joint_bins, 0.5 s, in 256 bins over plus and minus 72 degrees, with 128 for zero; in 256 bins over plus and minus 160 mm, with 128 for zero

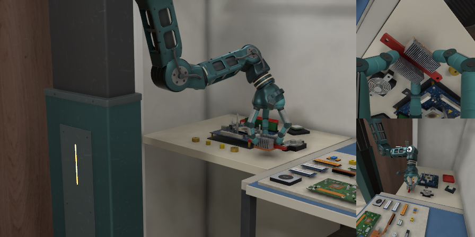R joints 17 6 97 -36 -85 -117, 406 -164 56, 0 1 -100, -14 99 1, 62, tips 0 -38 152, 34 20 152, -35 20 152. Torso joints 768. Base. Camera -990 -1037 496, 73 64 -23, 66 -75 -1

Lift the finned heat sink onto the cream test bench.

132 126 121 128 137 130 81 128 128 128 128 128 128 128 128 128 128 128 128 128
